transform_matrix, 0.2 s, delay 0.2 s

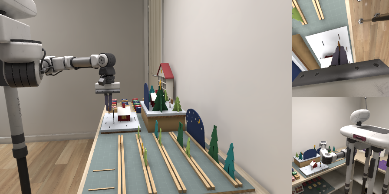R 523 175 118, 0 -1 -100, -100 1 0, 2. Base. Camera 571 -772 334, 13 98 -17, 99 -14 -1
matrix: -0.013 -1.000 0.002 0.523 -1.000 0.013 -0.007 0.175 0.007 -0.002 -1.000 0.118; gripper: 0.002
base: 0.000 0.000 0.000

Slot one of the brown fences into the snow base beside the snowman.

matrix: -0.012 -1.000 0.002 0.506 -1.000 0.012 -0.003 0.273 0.003 -0.002 -1.000 0.121; gripper: 0.000
